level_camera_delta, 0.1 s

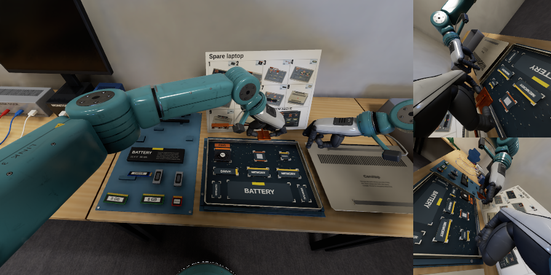R 330 433 324, -12 99 7, -84 -14 53, 0, tips 21 44 81, 18 47 124, 6 43 75. L 180 416 349, 0 99 17, -100 -1 3, 22, tips 17 -21 107, 17 -71 108, 6 -45 63. Base. Camera 530, 0 77 63, 100 0 0

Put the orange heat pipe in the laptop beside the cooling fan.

R500500500t500500500i499500500m500500500 L513501492501500500485t499494498i501506498m500500500 B500500500
